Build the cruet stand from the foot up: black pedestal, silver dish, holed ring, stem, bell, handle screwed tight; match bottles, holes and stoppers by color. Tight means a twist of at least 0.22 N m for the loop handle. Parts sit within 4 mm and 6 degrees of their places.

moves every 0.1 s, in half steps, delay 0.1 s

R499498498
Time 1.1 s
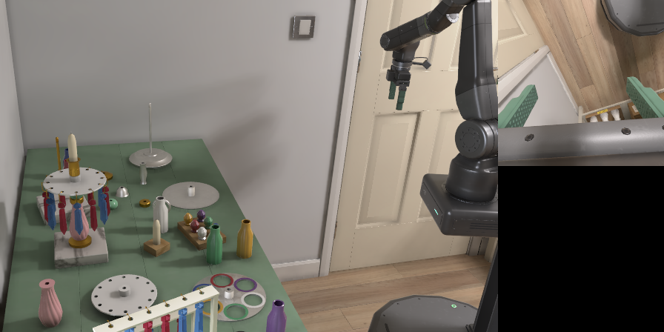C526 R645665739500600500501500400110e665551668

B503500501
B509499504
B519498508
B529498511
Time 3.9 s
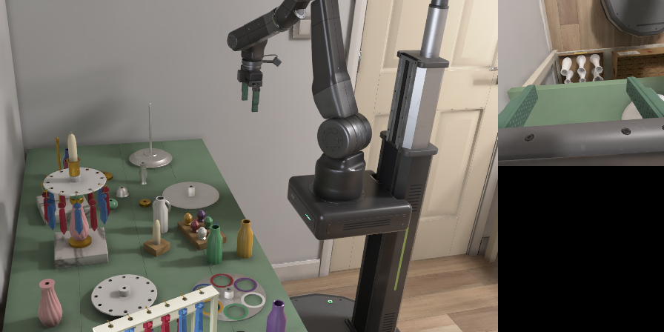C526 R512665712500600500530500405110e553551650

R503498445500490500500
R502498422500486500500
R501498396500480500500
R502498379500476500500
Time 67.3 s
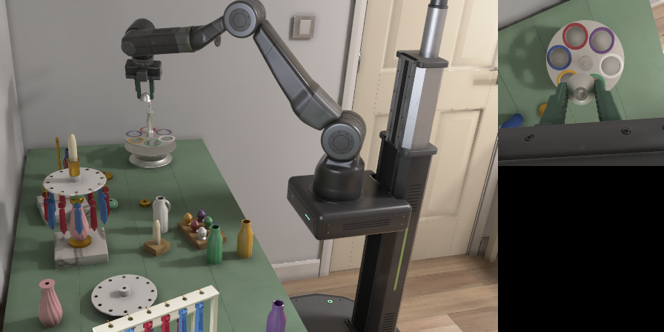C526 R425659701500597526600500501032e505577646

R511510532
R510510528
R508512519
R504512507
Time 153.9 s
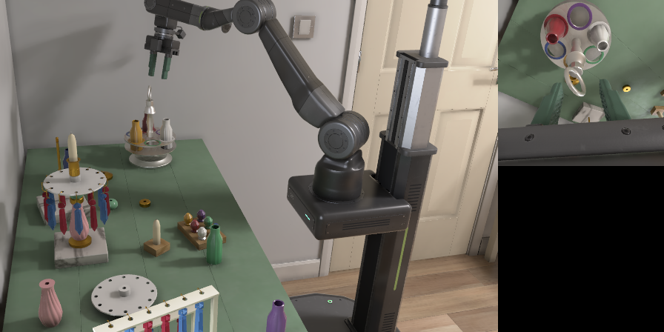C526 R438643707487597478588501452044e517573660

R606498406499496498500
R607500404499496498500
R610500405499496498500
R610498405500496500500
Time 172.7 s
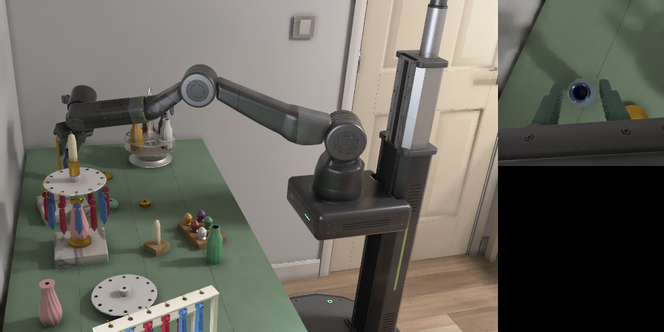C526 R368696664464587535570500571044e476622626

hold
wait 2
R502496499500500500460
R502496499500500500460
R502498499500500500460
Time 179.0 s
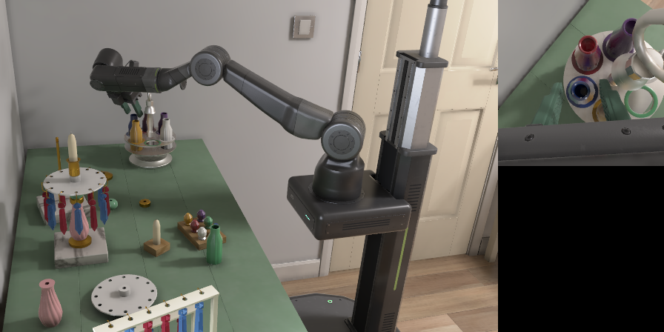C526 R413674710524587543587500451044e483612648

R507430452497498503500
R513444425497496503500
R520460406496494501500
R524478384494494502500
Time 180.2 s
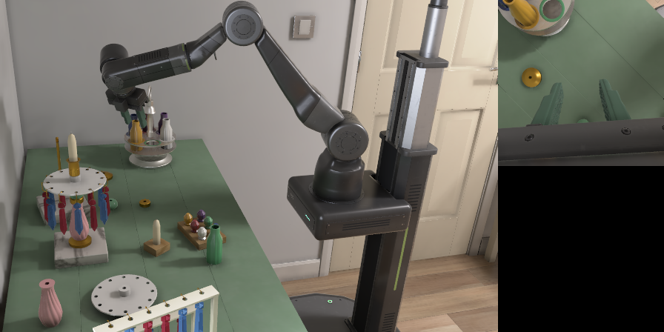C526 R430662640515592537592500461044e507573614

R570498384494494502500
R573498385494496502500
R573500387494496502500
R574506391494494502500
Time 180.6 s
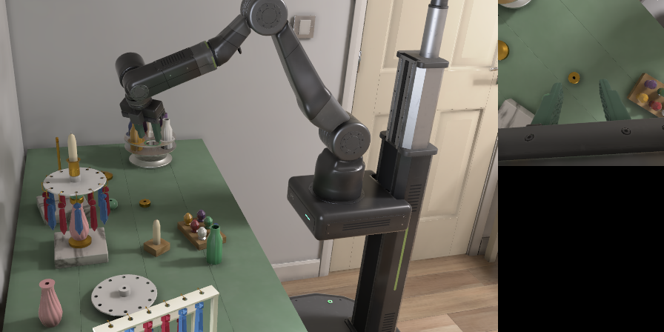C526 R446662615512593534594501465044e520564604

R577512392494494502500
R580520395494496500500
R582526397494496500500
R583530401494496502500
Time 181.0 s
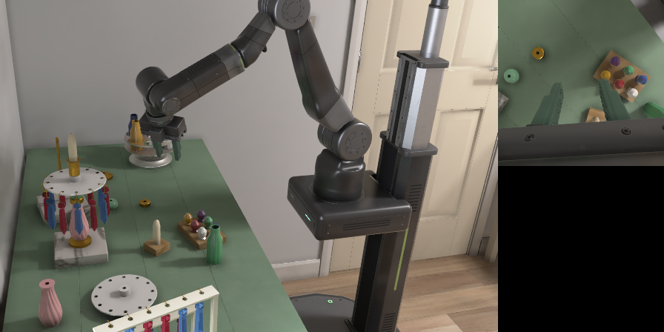C526 R463666592510594531595500468044e531560596

R584532402494494502500
R584534402494494500500
R582536403494496500500
R576538411494496500500
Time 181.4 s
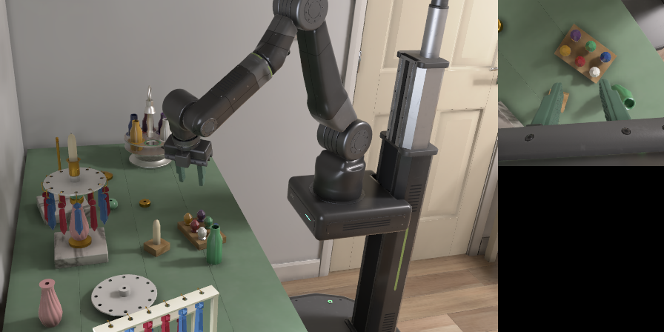C526 R481673571508596528596500472044e539559588

R567540422494496502500
R552538441
R536534460496498499500
R517526480
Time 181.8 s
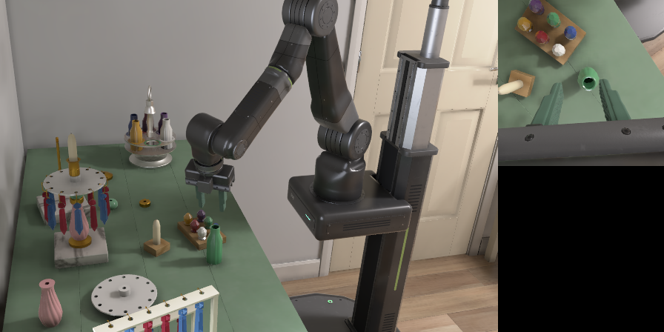C526 R492682557506596526597500474044e542561580

R507518494
hold
hold
hold
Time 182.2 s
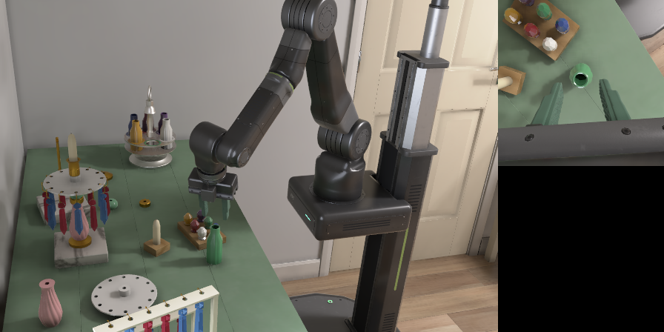C526 R493684556507597525597500474044e542562578

hold
hold
R499500504
hold
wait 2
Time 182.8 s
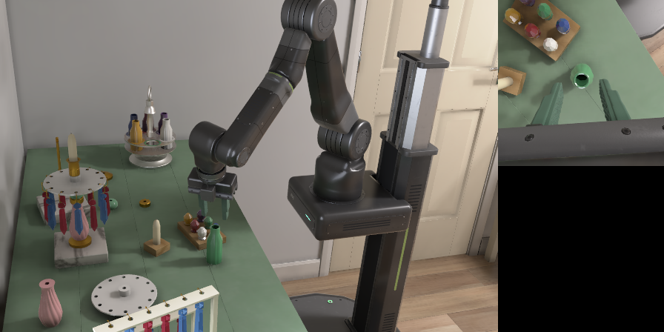C526 R493684556507597525597500474044e542562579

R504506505
R504516507
R502530508
R502540506
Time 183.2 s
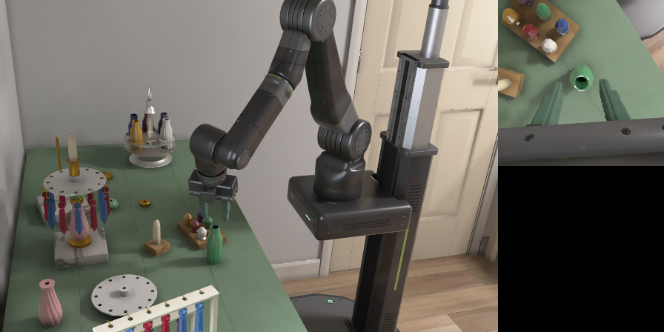C526 R493688557507597525597500474044e540563577

R502544506
R501538504
R501526504
R501514504
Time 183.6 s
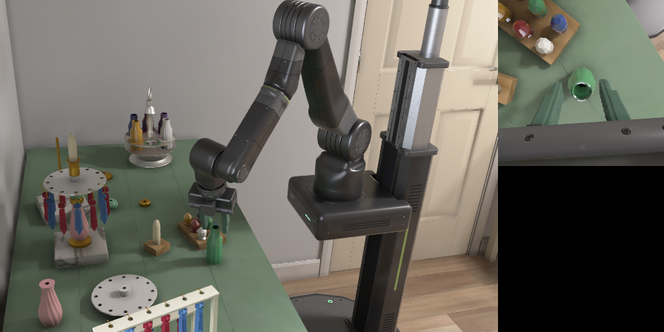C526 R493696558507597525597500474044e537567573

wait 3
R501498502500500500460
R501498502500500500460
R502498501500500500460
R502498501
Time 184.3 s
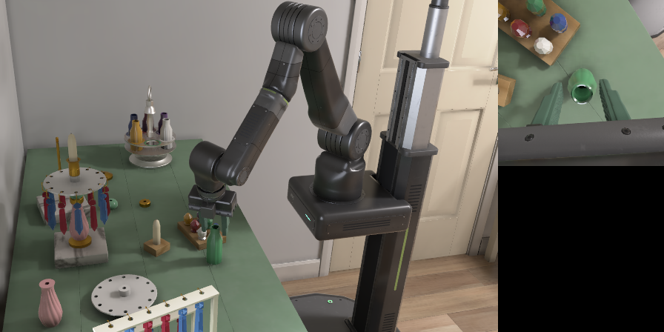C526 R493697558507597525597500474044e536567573

R501498502500500500464
hold
hold
hold
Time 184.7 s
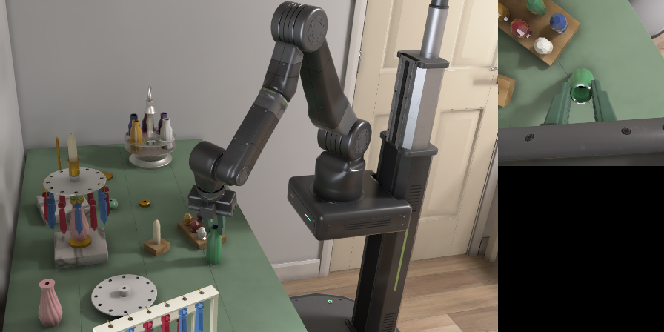C526 R493697558507596525597500474024e536567573

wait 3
R502492501
R501482504
R498464513
R491448526
R483430541
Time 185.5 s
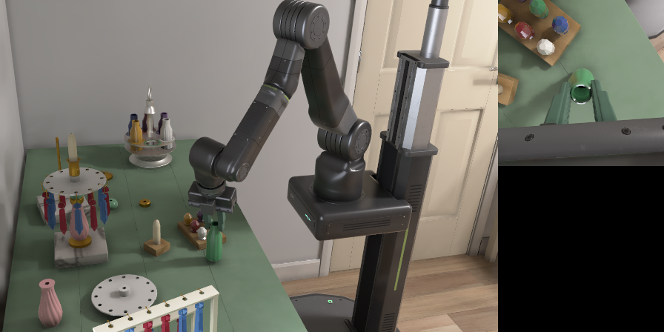C526 R492692559507597525597500475024e539563578

R476418555
R471414571
R466420583
R461436593501500502500
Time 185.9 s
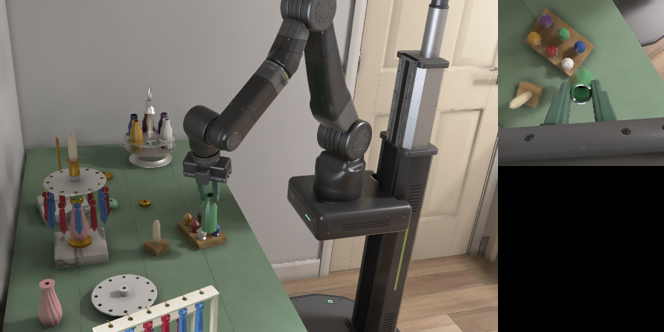C526 R486675572507597525597500474024e543555592

R456452600
R453472610
R448486615
R447496618
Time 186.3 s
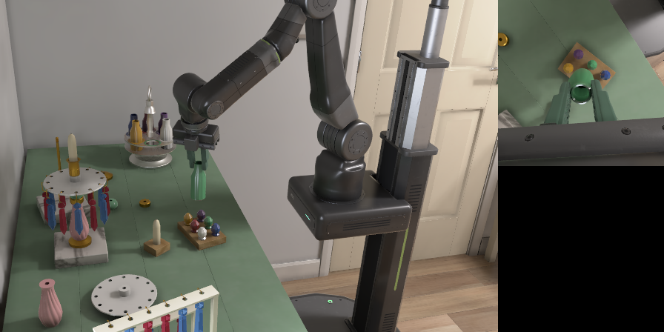C526 R477666594507597525597500474024e542553603

R448500620
R448500620
R447500618
R448500620
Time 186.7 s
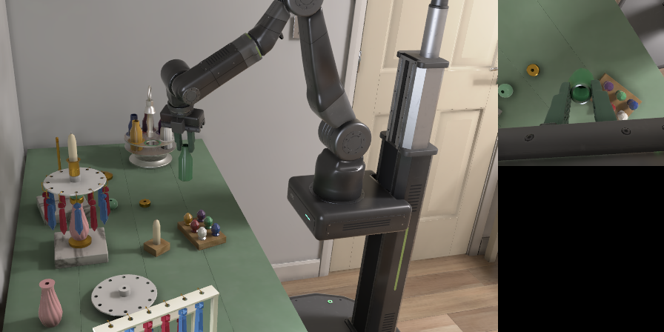C526 R465666620507597525597500474024e534555612

R446500620
R445500618
R447500618
R448500620
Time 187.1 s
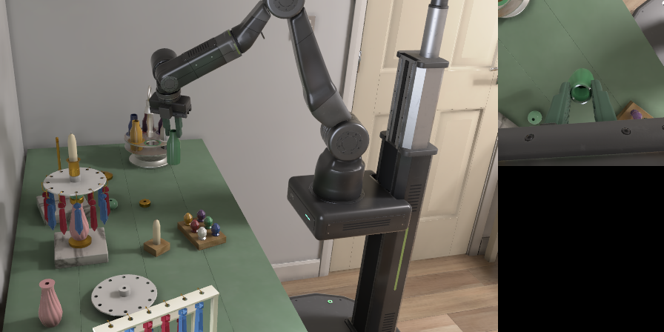C526 R453666645507597525597500474024e524559621

R448500620
R445500618
R446500616
R450504608
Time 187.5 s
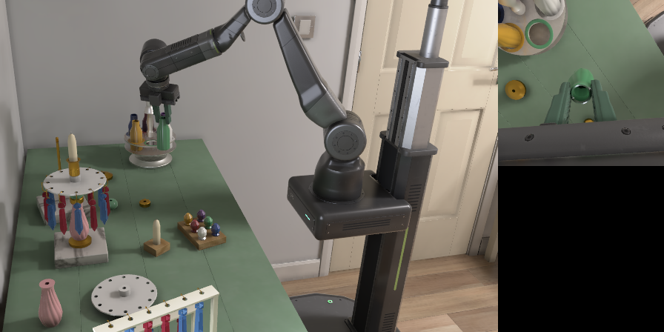C526 R442666671507597525597500474024e514567633

R459506595
R468508574
R477510550
R487510527
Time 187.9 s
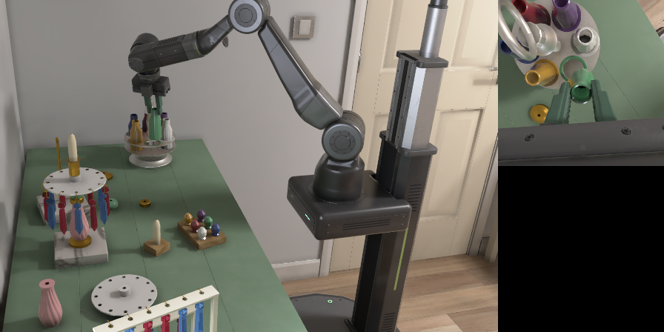C526 R433668691507597525597500474024e506575642

R497508511
R501504502
hold
hold
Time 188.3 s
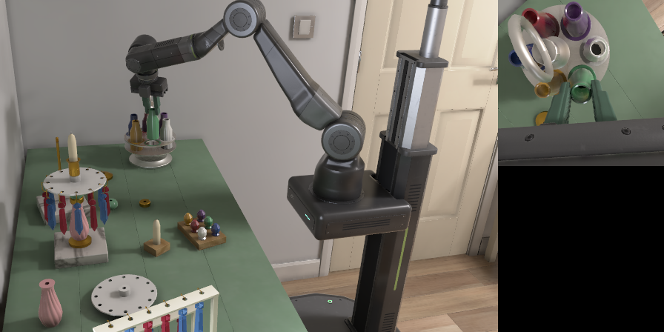C526 R432670693506597525597500474024e505577643

hold
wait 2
R505496494
hold
hold
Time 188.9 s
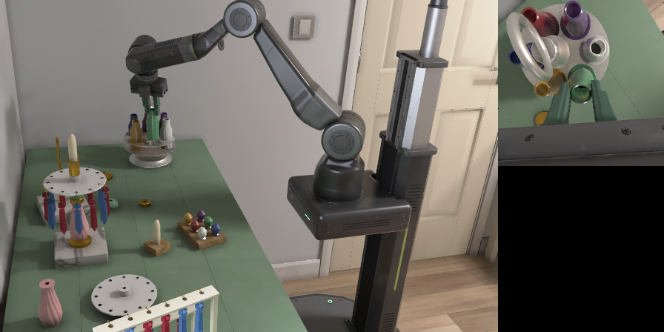C526 R432669693506597525597500474024e505576642

hold
R502502499
R502508499
R502516499
R502524499
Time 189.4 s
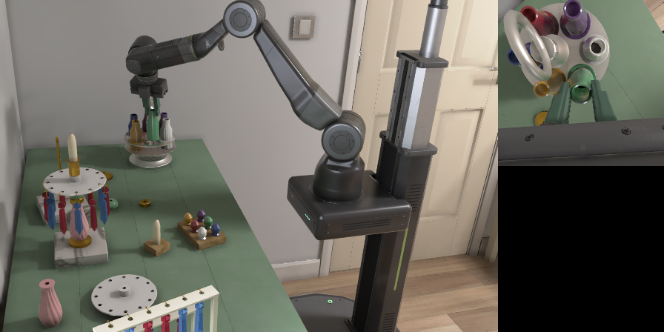C526 R432671693506597525597500474024e504577643

R502534499
R501538498
R503534497
R504528499
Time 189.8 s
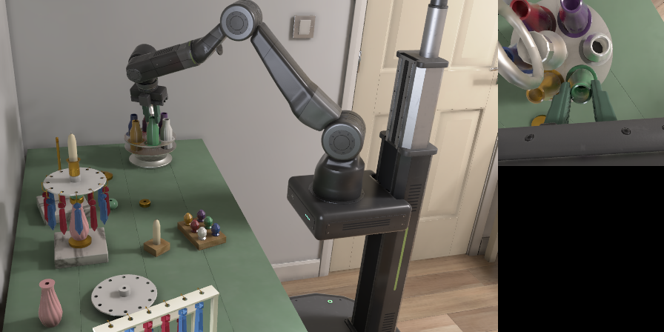C526 R432679693506597525597500474024e502580643

R502518499
R502508499
hold
hold
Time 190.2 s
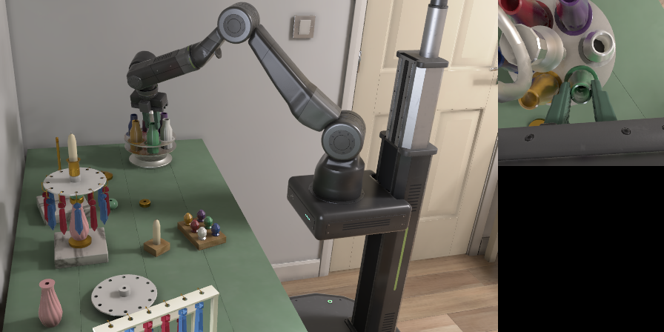C526 R432682693506597525597500474024e501581643

R502502499500500500520
hold
hold
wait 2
R503496497
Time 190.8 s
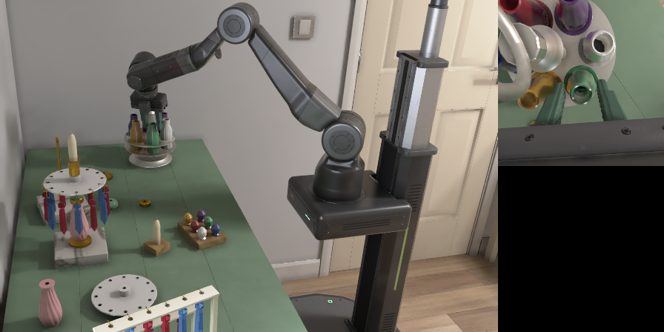C526 R432683693507597525597500474044e501581643

hold
hold
R502498499
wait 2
R501490498
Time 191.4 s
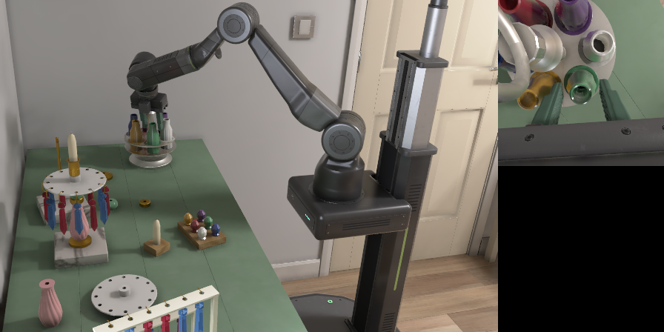C526 R432683693506597525597500474044e501581643

R503480495
R505466490
R509456481500498500493
R520454461
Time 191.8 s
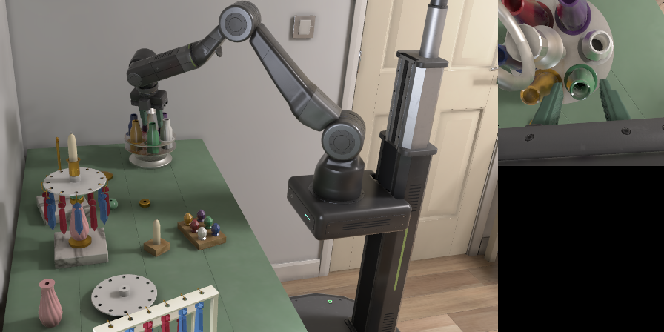C526 R432678691506597525597500475044e504578642

R531456441
R545468420
R555482403500498500500
R560492391
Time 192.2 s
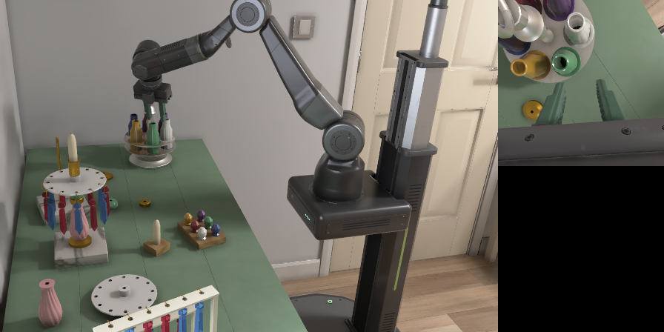C526 R439670677506596526597501476037e513567633

R562496386
R564498385498498499500
R564498385
R562500386500498500500
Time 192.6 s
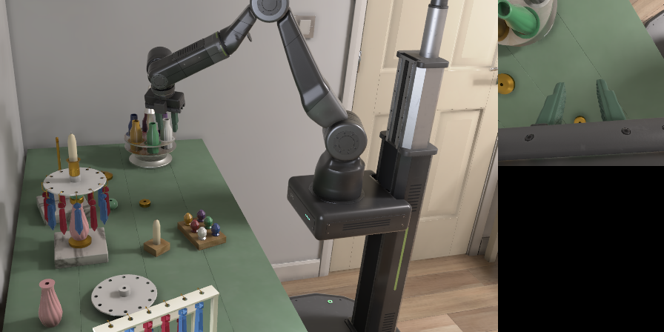C526 R453669653506597525597500477037e525559622

R562502386500498500500
R563510388
R562520390498498499500
R558534393
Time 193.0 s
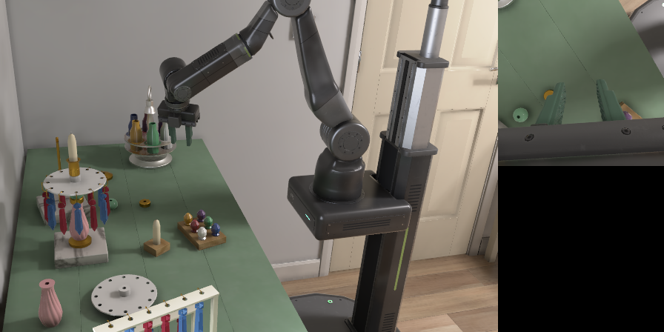C526 R466671629505596526598501478037e534555612

R557544396
R556552398500498500500
R554558401
R549562411498498499500
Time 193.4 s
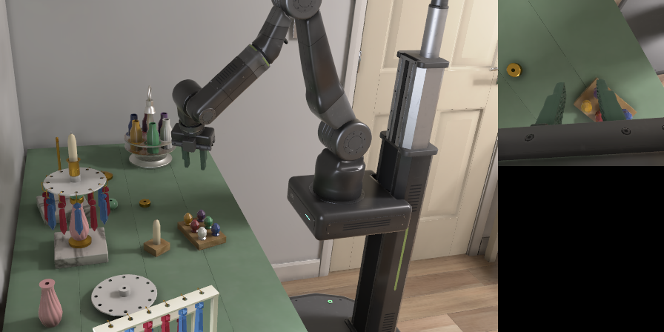C526 R478681606505596526598501480037e535556601

R542560423498498499500
R531552443
R522542460
R511530480498500501500
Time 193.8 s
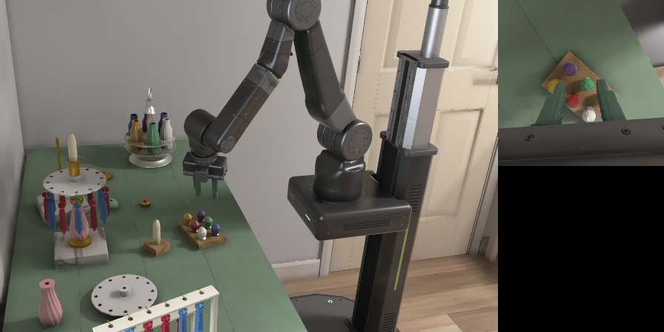C526 R486693591505596526598500481037e532561590

R505520494
R502508499
hold
hold
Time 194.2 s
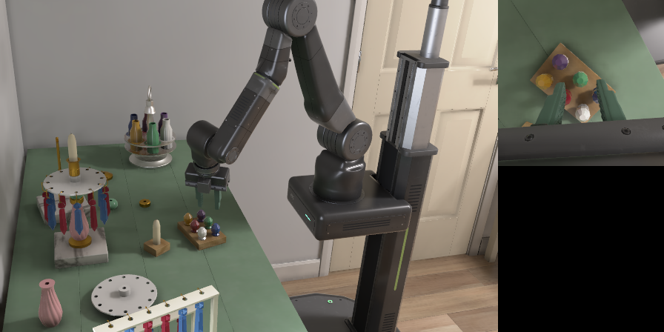C526 R487697589505597526598500481037e531562589

hold
hold
R501500502
R499500504
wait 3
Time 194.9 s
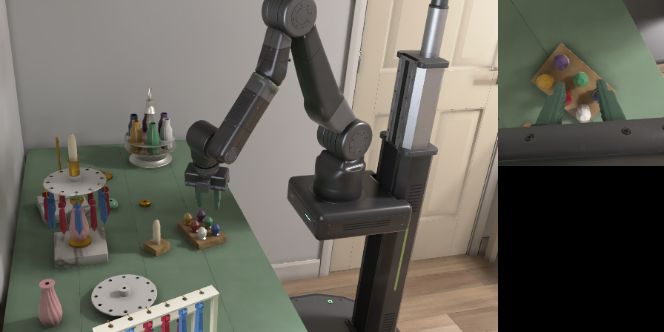C526 R487697590505597525598500481037e531562589

R503508503
R502520506
R500534506
R500546506
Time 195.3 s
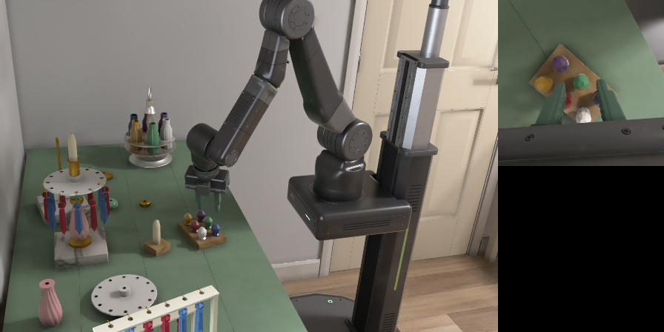C526 R487701591505597525598500481037e528565587

R501548504
R501542502
R502528501
R503516503
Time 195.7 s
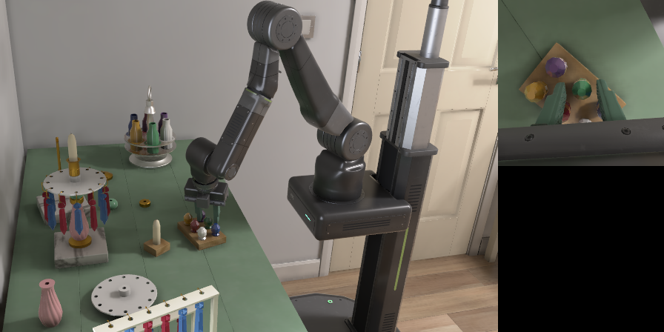C526 R486710591505597526598500481037e522570583

hold
hold
hold
R502500499500500500463
hold
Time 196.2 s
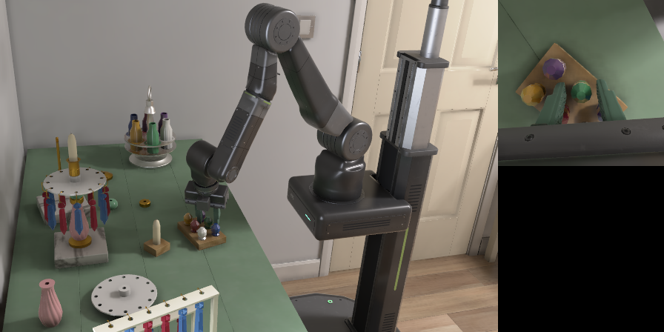C526 R487711591505597525598500481037e521571583

hold
R501498502
hold
hold
hold
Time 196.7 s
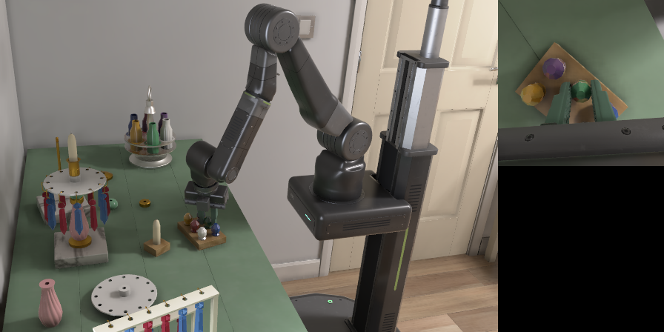C526 R486711591505597525598500481023e521571583

hold
R502488501
R502478501
R502462501
R499446504
R492434517
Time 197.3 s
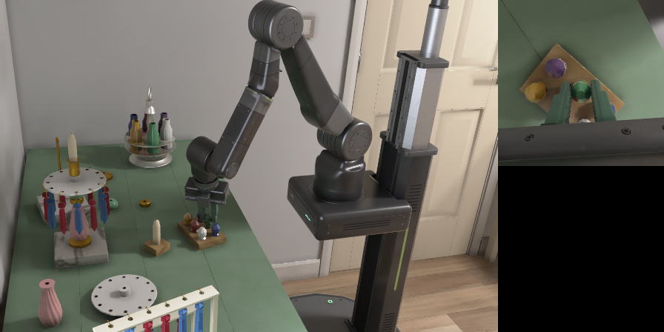C526 R487705591505597525598500481023e526566587

R483432534
R471438557
R462448576500502500500
R450458594
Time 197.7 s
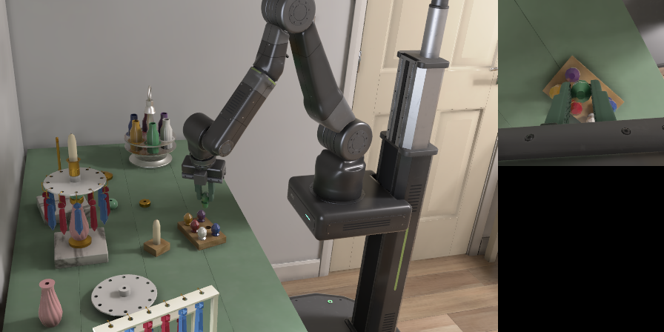C526 R482692600505597525598500481023e531559598

R444462606502502499500
R441466613502502501500
R440466616502502501500
R440466614
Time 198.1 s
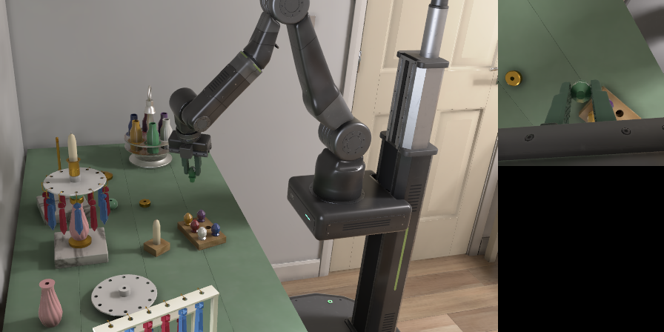C526 R469684623505597525598500479023e527559611

R440468614500502500500
R441468613
R441466613502502501500
R440466614502502501500
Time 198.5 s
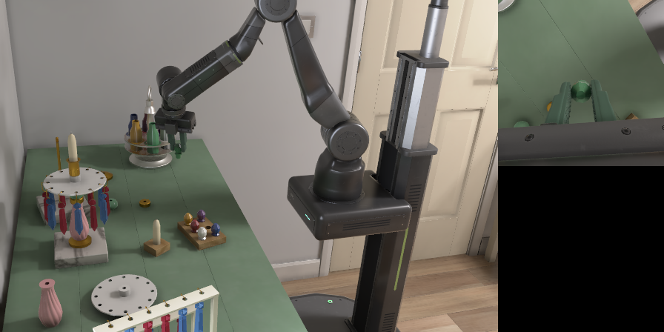C526 R456677647506597524598499478023e521561622

R439466612501502502500
R441466611501502502500
R443466611502502501500
R445472604502502499500
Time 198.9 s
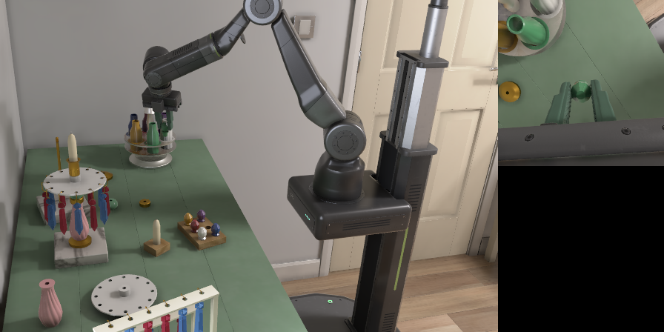C526 R443670672506597525597500476023e514567633

R452480591
R463488571501502502500
R475496551
R488502529
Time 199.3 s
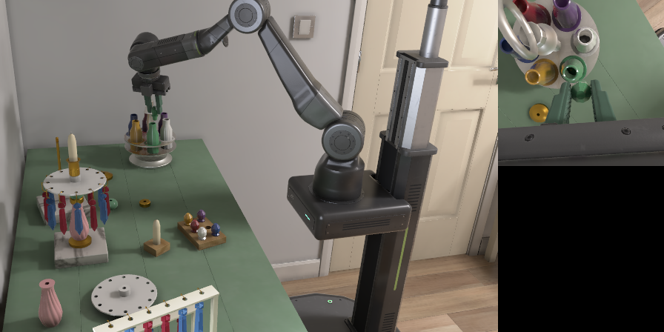C526 R433666690507597524597500475023e507575642

R495504510
R500502500
hold
hold
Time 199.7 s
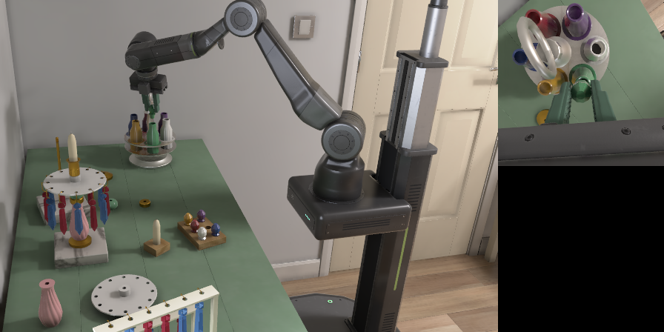C526 R432667693506597525597500475023e506576642

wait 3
R503496497
hold
R503498497
hold
hold
